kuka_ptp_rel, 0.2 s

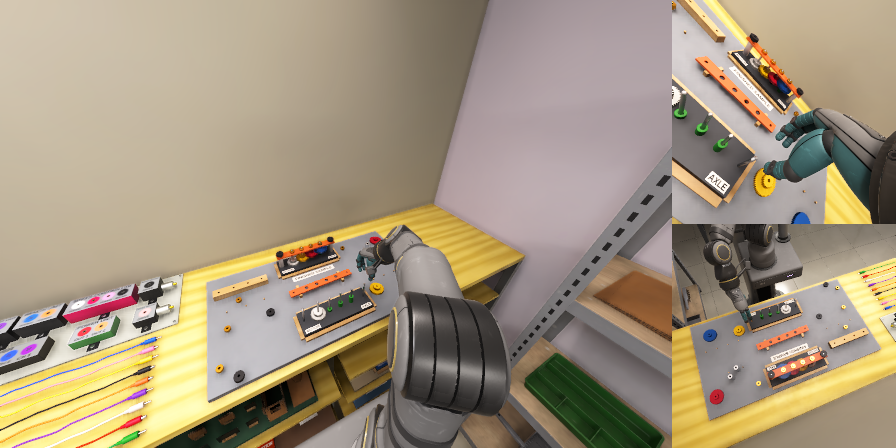R joints 42 -2 7 118 36 39 -60, 424 -169 123, 0 0 -100, 100 3 0, 32, tips 13 17 105, 21 62 106, 5 62 105. Torso joints 508. Base. Camera 20 121 625, 76 -35 -55, -42 -91 0

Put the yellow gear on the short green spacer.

PTP_REL {A1 1.24, A2 5.23, A3 -1.24, A4 -1.39, A5 3.55, A6 -1.74, A7 -6.48}
GRIP(33.8)
